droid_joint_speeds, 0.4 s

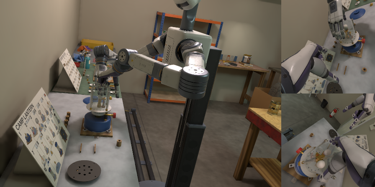R joints 47 22 -50 101 74 -83 -40, 469 4 1066, 5 0 -100, -15 99 -1, 96, tips 15 -21 118, 21 115 119, 4 115 120, -12 116 117, -28 113 96. L joints 63 73 -67 129 76 -56 10, 445 216 1133, 0 1 -100, -71 71 0, 69, tips 17 10 124, 15 -104 124, 7 -43 74, -10 -40 66, -22 -39 60. Torso joints 862. Base. Camera 513 1325 1538, -19 -92 -33, -98 14 15

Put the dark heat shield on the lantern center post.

[0.03, 0.00, 0.01, 0.02, 0.02, -0.03, 0.03, 0.00, 0.000, 0.000, 0.000, 0.000, 0.000, 0.000, 0.000, 0.000, 0.000, 0.000, 0.000, 0.000, 0.000, 0.000, 0.000, 0.00, 0.00, 0.00, 0.00, 0.00, 0.00, 0.00, 0.27, 0.000, 0.002, -0.002, 0.000, 0.000, 0.000, 0.000, 0.000, 0.000, 0.000, 0.000, 0.000, 0.000, 0.000, 0.000, 0.000, 0.000, 0.000, 0.000]
